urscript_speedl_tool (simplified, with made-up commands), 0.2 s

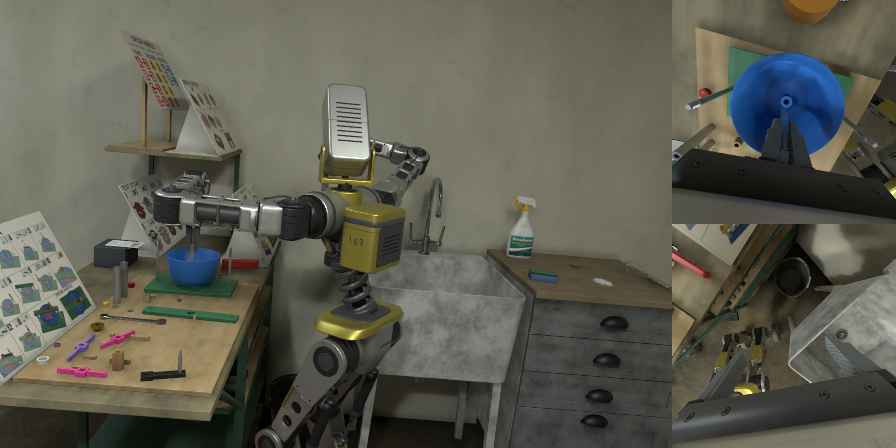R 18 282 1916, 0 100 0, 56 0 83, 110. L -406 432 1574, 0 100 0, 100 0 3, 9. Base. Camera 580, 2 20 98, 100 -9 0

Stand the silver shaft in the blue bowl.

right: speedl(in_tool([0.000, 0.000, 0.000, 0.00, 0.00, 0.00]), a=5)
right: rq_move(0)
left: speedl(in_tool([0.023, 0.009, 0.017, 0.00, 0.00, 0.00]), a=5)
left: rq_move(255)
set_base([0.000, 0.000, 0.00])
